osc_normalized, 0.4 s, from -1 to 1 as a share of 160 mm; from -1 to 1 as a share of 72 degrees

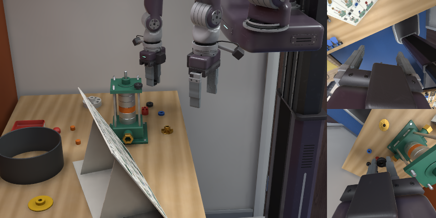R 370 -123 173, -1 0 -100, 66 75 0, 28. L 260 333 314, 0 0 -100, -57 -82 0, 94. Base. Camera 466 1516 855, -7 -90 -44, -100 8 -1

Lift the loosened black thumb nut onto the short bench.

[-0.147, -0.034, -0.550, -0.002, -0.001, -0.222, 1.00, -0.002, 0.000, 0.001, 0.000, 0.000, 0.000, -1.00, 0.000, 0.000, 0.000]
